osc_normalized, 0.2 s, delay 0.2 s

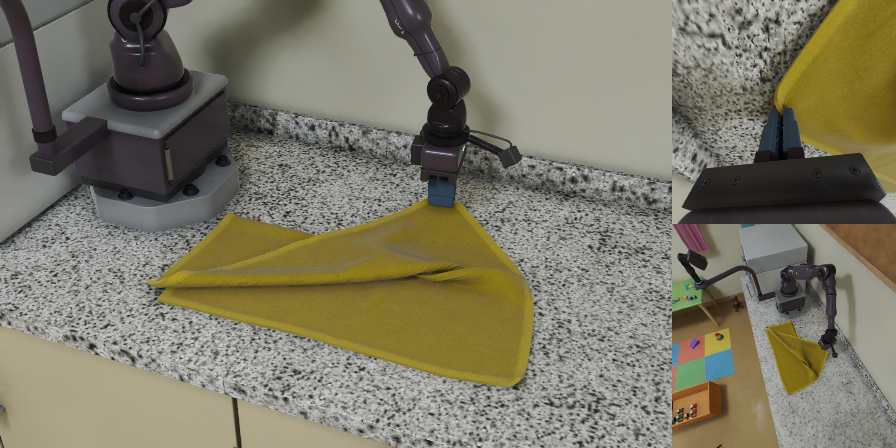R 442 91 39, 0 0 -100, 11 -99 0, 4. Camera 736 -1014 750, -33 76 -56, 92 39 -1

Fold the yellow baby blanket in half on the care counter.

[0.011, -0.118, 0.168, 0.003, 0.002, 0.073, 1.00]
